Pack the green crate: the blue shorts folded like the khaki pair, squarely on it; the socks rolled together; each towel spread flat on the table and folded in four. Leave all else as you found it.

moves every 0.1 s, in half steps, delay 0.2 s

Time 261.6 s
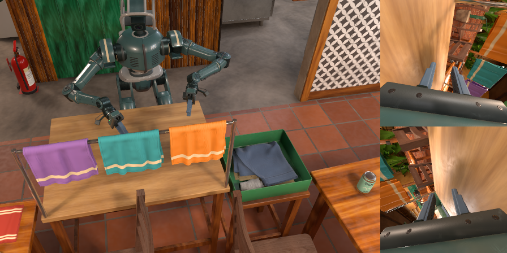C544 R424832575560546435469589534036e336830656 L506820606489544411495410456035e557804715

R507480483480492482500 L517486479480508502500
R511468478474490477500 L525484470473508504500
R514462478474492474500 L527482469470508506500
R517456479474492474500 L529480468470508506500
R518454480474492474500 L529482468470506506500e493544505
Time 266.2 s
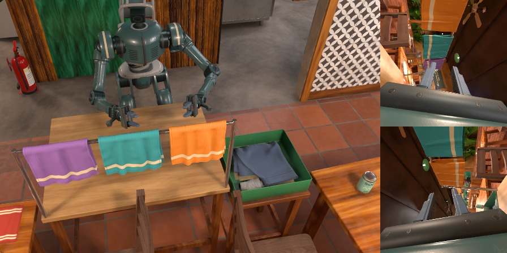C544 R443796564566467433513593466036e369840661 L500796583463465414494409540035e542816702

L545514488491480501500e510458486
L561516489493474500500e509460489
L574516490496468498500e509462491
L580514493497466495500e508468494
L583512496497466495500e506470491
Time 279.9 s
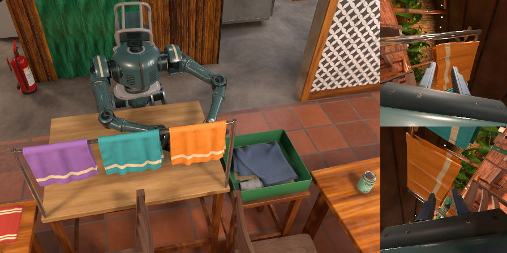C544 R494803529545461420461572443036e398823595 L536802538507455411468415541035e549807657

Re499508498
hold
hold
hold
L500502500
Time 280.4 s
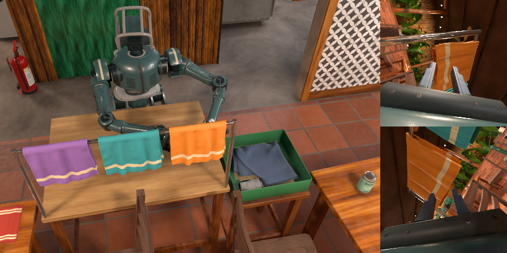C544 R494803529545461420461572443036e398825595 L537802538507455411468415541035e549809658

hold
hold
hold
R500500500 L500500500
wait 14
R502500489501498502500 L502498489501500502503
R506498477502496506505 L506494477500500503507
R510496462502494510500 L509488460501498504500
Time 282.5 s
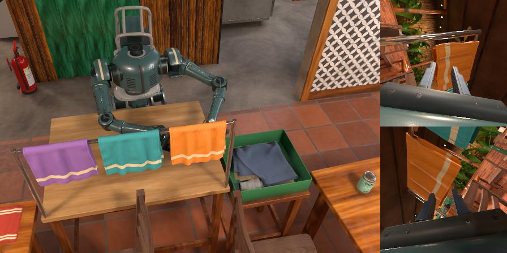C544 R494803529545461420461572443036e398825595 L537803538507455411468415541035e549809657

R514496451504492512508 L509488450502498506503
R514498446504492512500 L511486446502498506500
R514496446504490512503 L513486445502498506504
R514496446505490514500 L513484445502498506500
R512496448505492514500 L511486446502500506500
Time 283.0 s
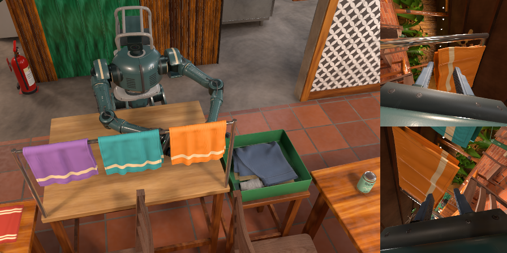C544 R497802518553468422458570442048e402819594 L539800526510456411471413540048e541809647

R512498458504492509500 L508490455501500504500
R508500470503494508500 L507492468501498504500
R503500483 L504496485
R501498494501500502503
R502500499
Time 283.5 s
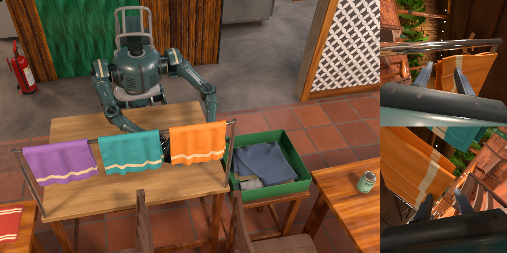C544 R500802507561475425456568441048e408813595 L542797516512457411475412539049e531809639

hold
hold
hold
hold
L502500499
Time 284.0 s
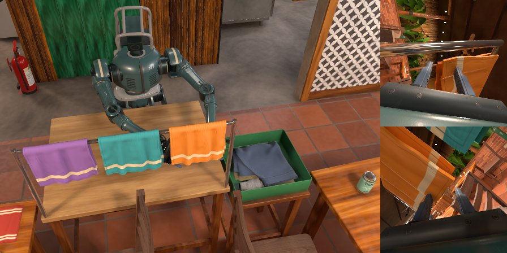C544 R501802506561476425455568442051e409812596 L542796515513457411475411539049e531808638

L503500500
hold
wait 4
R498500497 L497494500
R495498493 L493488497
R494494492 L491482497
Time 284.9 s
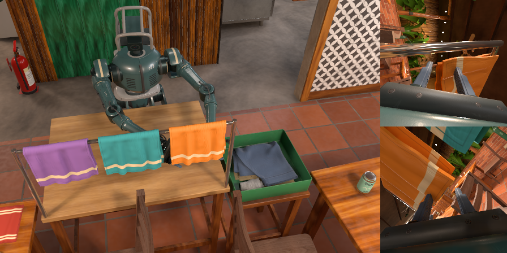C544 R501802506561476425455568442051e409812596 L542796515513457411475411539049e531808638

R494492492 L489480498
R496490491 L491478497
R497488492 L495478496
R500486493 L498480490500502500500
R500484493498500501500 L501484484
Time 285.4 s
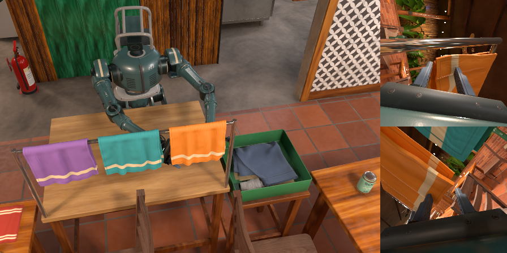C544 R499800504561476425455568442051e410810596 L540792515513457411475411539049e531806638

R501484494 L500490483
R499488496500500500497 L500494486
R499492498500500500509 L501496492
hold
hold
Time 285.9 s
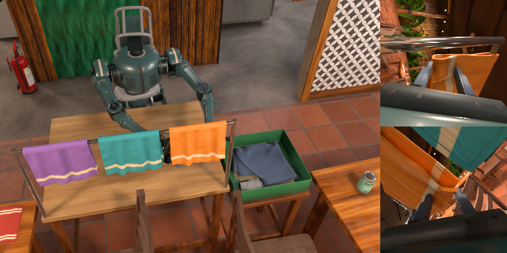C544 R499796503562476425455567441048e412808596 L540788511512457411475411539049e525805634

hold
hold
hold
hold
hold
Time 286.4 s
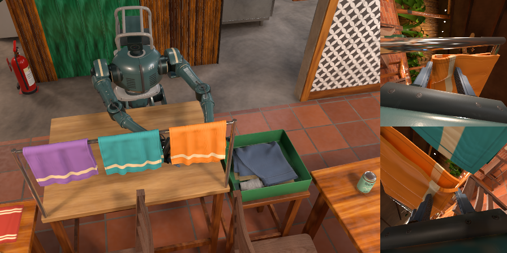C544 R499796503562476425455567441050e411808596 L540788511513457411475411539049e525805634

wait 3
R500500500500500500495 L500500500499500498496
hold
R500500503500500500490 L498500501500500500490
R501498504
R499498506500500500490 L501500502500500500490
R498496504 L500500503
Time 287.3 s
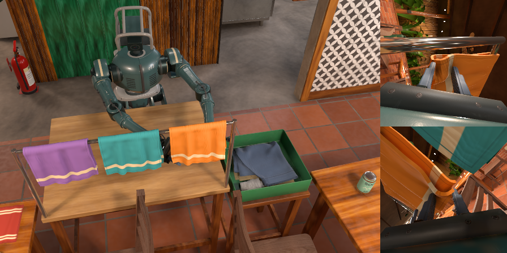C544 R499796503562476425455567441035e411808596 L540788511512457411475412539035e525805635

R498498504500500500490 L500500503500500500490
R501498504500500500490 L500500503500500500490
R500498503500500500491 L501500502500500500491
L501502502
R498498501500500500497 L500502500500500500495
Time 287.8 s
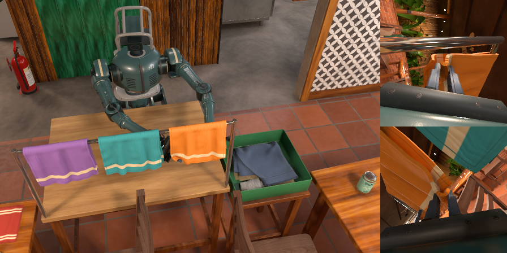C544 R499795504562476425455567441008e409809595 L540788512512457411475412540012e526805635

R501498502 L500502500
hold
hold
L500502500500500500495
hold
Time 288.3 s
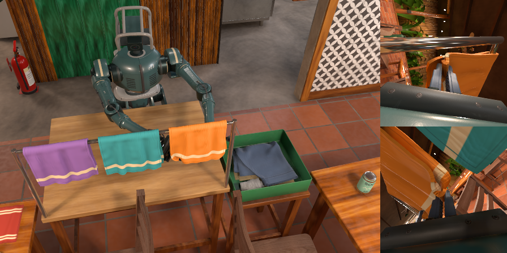C544 R499795504562476425455567441006e408809595 L540788512512456411475412540010e527805635

R500498500
hold
hold
L500500500500500500490
hold
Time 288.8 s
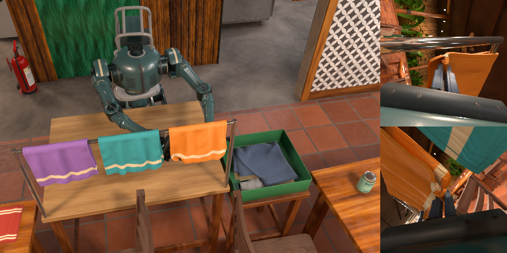C544 R499795504562476425455567441006e408809595 L540789512512456411475412540005e526805635

hold
hold
hold
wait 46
R496494515 L497498517
R493488532 L494496533501498502500e554490538
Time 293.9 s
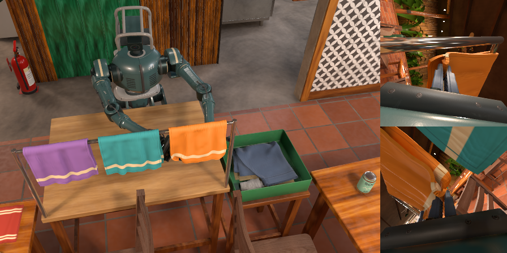C544 R499795504562476425455567441006e408809595 L540788512512456411475412540005e526805635

R490484541 L494492543
R491484540 L493490542
R490486538 L491492540
R491486540e462486490 L491492540501500502500
R491484540 L491492540
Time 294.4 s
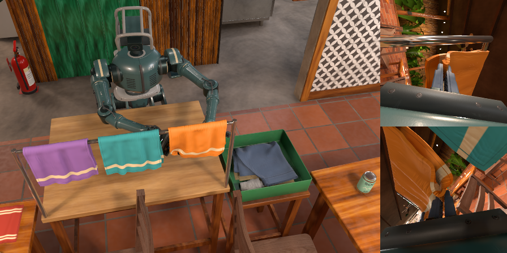C544 R497791513562476425455567441006e397809591 L538787521513457411475411539005e539804645

R492484537 L493492539
R496494522502500499500 L496496525
R499498508 L499498508
hold
hold
